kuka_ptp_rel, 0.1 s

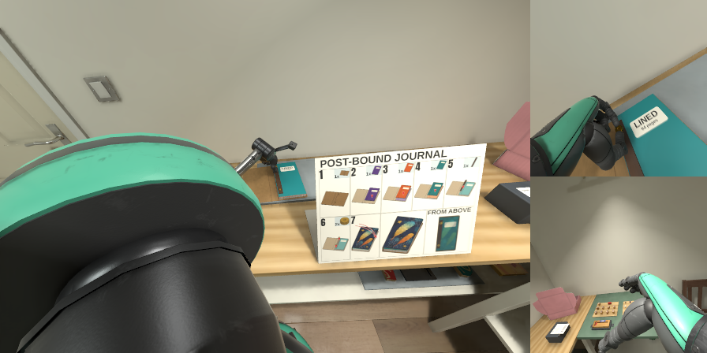R joints 84 118 -32 119 101 -59 72, 379 -427 568, 67 43 -60, 67 -70 24, 96, tips 15 -12 123, 21 106 124, 4 106 125, -13 107 122, -28 104 102. L joints -4 40 26 95 17 -66 49, 430 609 27, 15 -1 -99, -50 -87 -7, 2, tips 18 -34 106, 18 -59 108, 7 -43 65, -10 -40 58, -21 -40 53. Torso joints 270. Base. Head 58 38. Camera 88 73 532, 36 67 -65, 84 -53 -8

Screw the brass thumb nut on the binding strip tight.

L: PTP_REL {A1 -1.98, A2 3.28, A3 0.73, A4 -3.32, A5 12.88, A6 4.33, A7 -14.34}
L: GRIP(0.0)
L: SET_middle({middle_x 0.0, middle_y -0.5, middle_z -1.6})
L: SET_little({little_x -0.5, little_y -1.0, little_z -0.9})
